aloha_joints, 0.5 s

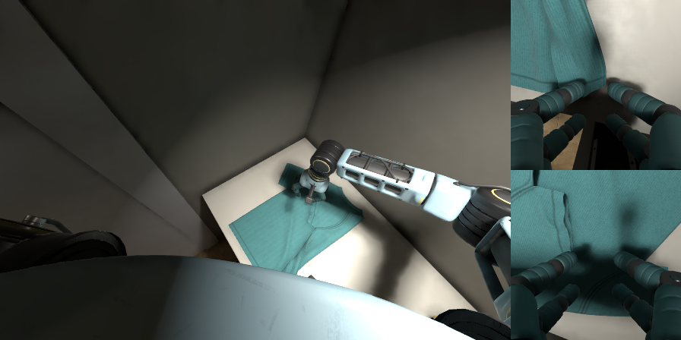R joints 59 33 -91 94 62 -74 -13, 425 -112 76, 0 0 -100, 21 98 0, 34, tips 19 -25 131, 19 25 131, -19 25 131, -19 -25 131. L joints 0 3 -89 100 -3 -102 145, 90 -68 39, 5 8 -100, -55 -83 -9, 20, tips 19 18 131, 19 -18 131, -19 -18 131, -19 18 131. Torso joints 834. Base. Camera 118 12 717, 49 10 -87, 19 -98 0
[0.000, 0.047, -1.551, 1.748, -0.058, -1.776, 2.524, 0.18, 0.019, 0.018, 0.131, 0.019, -0.018, 0.131, -0.019, -0.018, 0.131, -0.019, 0.018, 0.131, 1.022, 0.578, -1.595, 1.632, 1.076, -1.287, -0.227, 0.30, 0.019, -0.025, 0.131, 0.019, 0.025, 0.131, -0.019, 0.025, 0.131, -0.019, -0.025, 0.131, 0.834, 0.000, 0.000, 0.000]

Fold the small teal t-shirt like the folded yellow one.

[0.000, -0.024, -1.571, 1.642, -0.131, -1.865, 2.571, 0.18, 0.019, 0.019, 0.131, 0.019, -0.018, 0.131, -0.019, -0.018, 0.131, -0.019, 0.019, 0.131, 1.022, 0.578, -1.595, 1.632, 1.076, -1.287, -0.227, 0.31, 0.019, -0.025, 0.131, 0.019, 0.025, 0.131, -0.019, 0.025, 0.131, -0.019, -0.025, 0.131, 0.834, 0.000, 0.000, 0.000]
